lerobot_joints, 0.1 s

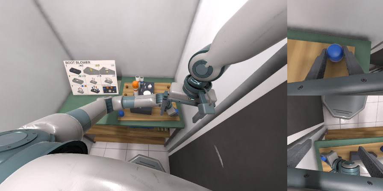R joints 158 -3 -146 140 154 -22 58, 353 -75 327, 0 0 -100, 0 100 0, 128. L joints 46 16 -74 105 -142 68 20, 548 -124 46, 29 -50 -82, -87 -50 0, 42. Torso joints 788. Camera 129 20 707, 61 16 -78, 26 -97 0
{"right_j1.pos": 157.9, "right_j2.pos": -3.3, "right_j3.pos": -146.0, "right_j4.pos": 139.9, "right_j5.pos": 153.6, "right_j6.pos": -21.9, "right_j7.pos": 57.6, "right_grip.pos": 100, "left_j1.pos": 46.0, "left_j2.pos": 15.8, "left_j3.pos": -73.7, "left_j4.pos": 104.6, "left_j5.pos": -142.3, "left_j6.pos": 67.7, "left_j7.pos": 19.6, "left_grip.pos": 33, "t1.pos": 788.1}

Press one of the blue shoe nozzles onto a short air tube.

{"right_j1.pos": 158.0, "right_j2.pos": -3.3, "right_j3.pos": -146.0, "right_j4.pos": 139.9, "right_j5.pos": 153.7, "right_j6.pos": -22.0, "right_j7.pos": 57.6, "right_grip.pos": 100, "left_j1.pos": 48.0, "left_j2.pos": 19.7, "left_j3.pos": -72.4, "left_j4.pos": 110.6, "left_j5.pos": -139.3, "left_j6.pos": 70.6, "left_j7.pos": 20.9, "left_grip.pos": 25, "t1.pos": 787.7}
